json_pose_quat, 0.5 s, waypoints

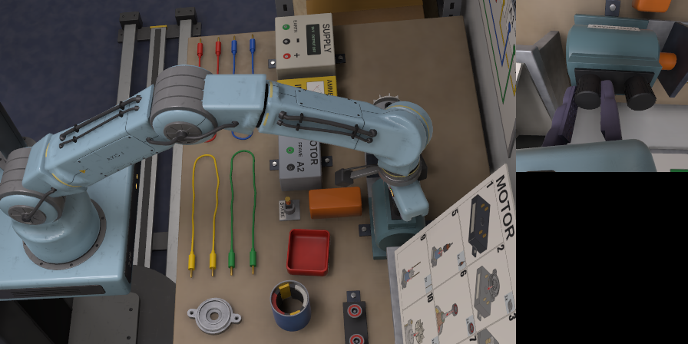R 700 -51 143, 1 0 -100, -28 96 0, 27. Camera 606 -789 1434, -10 53 -84, 99 0 -11
{"arm": {"position": [0.700, -0.051, 0.143], "rotation": [0.005, -0.142, 0.990, -0.001], "gripper": 0.027}}

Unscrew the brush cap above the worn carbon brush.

{"arm": {"position": [0.690, -0.061, 0.143], "rotation": [-0.001, -0.631, 0.776, -0.005], "gripper": 0.015}}
